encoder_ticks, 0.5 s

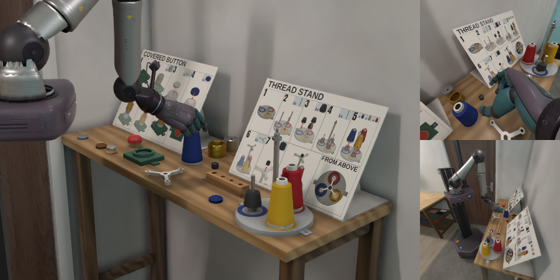R joints -36 54 8 123 31 -56 50, 453 288 146, 34 61 -72, 88 -48 0, 39, tips 15 10 124, 15 84 126, 7 43 74, -10 40 66, -21 39 60. Torso joints 813. Base. Camera 359 -1384 674, 8 94 -32, 100 -9 0
1642,2666,2137,3453,2395,1409,2618,39,15,10,124,15,84,126,7,43,74,-10,40,66,-21,39,60,813,0,0,2048

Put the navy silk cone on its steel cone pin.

1578,2718,2163,3359,2454,1428,2562,39,15,10,124,15,84,126,7,43,74,-10,40,65,-21,39,60,813,0,0,2048
